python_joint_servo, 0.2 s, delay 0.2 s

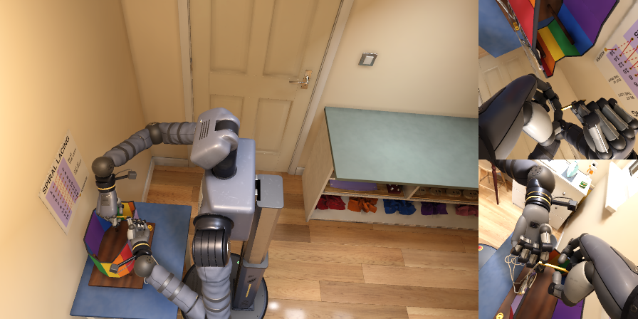R joints 62 21 -61 102 84 -83 -16, 428 25 391, -15 -8 -99, -1 100 -8, 7, tips 18 31 106, 18 63 108, 7 44 69, -10 41 61, -22 40 56. L joints -10 23 -17 128 74 -48 133, 400 13 396, 38 -81 44, -12 43 90, 0, tips 17 -37 106, 20 -51 108, 6 -44 65, -10 -41 59, -22 -40 53. Torso joints 922. Base. Camera 46 649 1600, -4 -61 -79, -100 -3 7
right.servo_j([1.078, 0.374, -1.058, 1.778, 1.472, -1.453, -0.275])
right.gripper.move(0.007)
right.move_thumb(0.018, 0.031, 0.106)
right.move_index(0.018, 0.063, 0.108)
right.move_middle(0.007, 0.044, 0.069)
right.move_ring(-0.010, 0.041, 0.061)
right.move_little(-0.022, 0.040, 0.056)
left.servo_j([-0.177, 0.404, -0.302, 2.238, 1.291, -0.845, 2.318])
left.gripper.move(0.000)
left.move_thumb(0.017, -0.037, 0.106)
left.move_index(0.020, -0.051, 0.108)
left.move_middle(0.006, -0.044, 0.065)
left.move_ring(-0.010, -0.041, 0.059)
left.move_little(-0.022, -0.040, 0.053)
torso.move(0.922)
base.move(0.000, 0.000, 0.000)

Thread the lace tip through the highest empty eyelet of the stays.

right.servo_j([1.086, 0.372, -1.054, 1.779, 1.477, -1.459, -0.270])
right.gripper.move(0.006)
right.move_thumb(0.018, 0.032, 0.106)
right.move_middle(0.006, 0.044, 0.074)
right.move_ring(-0.010, 0.041, 0.064)
right.move_little(-0.021, 0.040, 0.059)
left.servo_j([-0.180, 0.411, -0.302, 2.246, 1.285, -0.851, 2.325])
left.move_thumb(0.017, -0.040, 0.105)
left.move_index(0.020, -0.049, 0.106)
left.move_middle(0.006, -0.044, 0.067)
left.move_ring(-0.010, -0.042, 0.058)
left.move_little(-0.021, -0.041, 0.053)
